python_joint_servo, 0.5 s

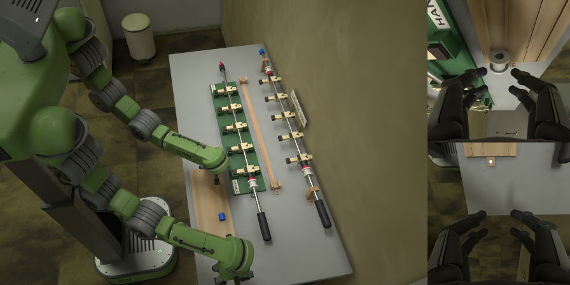R joints 36 7 46 63 113 157 76, 459 -469 137, 0 2 -100, 100 1 0, 41, tips 19 -29 146, 18 29 147, -18 29 146, -18 -29 146. L joints -40 16 31 50 92 150 146, 476 -1 66, 4 50 -86, -100 8 0, 40, tips 18 28 146, 18 -28 146, -18 -28 146, -18 27 146. Torso joints 795. Base. Camera 373 -697 1231, 9 56 -82, 99 -17 -1
right.servo_j([0.630, 0.119, 0.800, 1.096, 1.980, 2.735, 1.331])
right.gripper.move(0.041)
right.move_thumb(0.019, -0.029, 0.146)
right.move_index(0.018, 0.029, 0.147)
right.move_middle(-0.018, 0.029, 0.146)
right.move_ring(-0.018, -0.029, 0.146)
left.servo_j([-0.699, 0.284, 0.533, 0.881, 1.599, 2.618, 2.554])
left.gripper.move(0.040)
left.move_thumb(0.018, 0.028, 0.146)
left.move_index(0.018, -0.028, 0.146)
left.move_middle(-0.018, -0.028, 0.146)
left.move_ring(-0.018, 0.027, 0.146)
torso.move(0.795)
base.move(0.000, 0.000, 0.000)

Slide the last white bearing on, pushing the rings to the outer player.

right.servo_j([0.630, 0.119, 0.801, 1.096, 1.980, 2.736, 1.331])
right.gripper.move(0.042)
right.move_thumb(0.018, -0.028, 0.146)
right.move_index(0.018, 0.029, 0.146)
left.servo_j([-0.695, 0.321, 0.418, 0.915, 1.693, 2.517, 2.655])
left.move_ring(-0.018, 0.028, 0.146)
